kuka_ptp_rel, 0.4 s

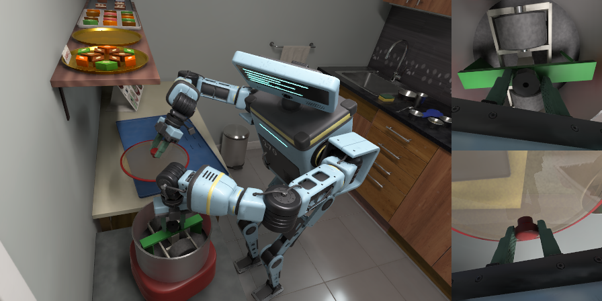R joints 124 45 -86 114 -113 81 -116, 567 -175 248, 57 7 -82, -12 99 0, 34. L joints 118 16 -92 69 92 -89 130, 601 92 137, 0 0 -100, -98 21 0, 47. Torso joints 410. Base. Camera 804 648 870, -45 -68 -58, -86 49 10

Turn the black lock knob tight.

R: PTP_REL {A1 0.13, A2 0.00, A3 0.07, A4 0.02, A5 0.08, A6 0.09, A7 -0.01}
R: GRIP(25.6)
L: PTP_REL {A1 0.55, A2 -0.06, A3 -0.74, A4 -0.19, A5 0.76, A6 0.34, A7 23.52}
